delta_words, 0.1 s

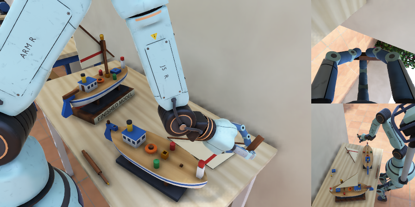R 246 445 424, 81 58 14, 59 -76 -26, 16, tips 0 -13 145, 11 8 145, -18 10 149. Base. Camera 614, -1 57 82, 100 1 0

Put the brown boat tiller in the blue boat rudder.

R right 0 close 15t500503499i497502499m507494497 B500505500
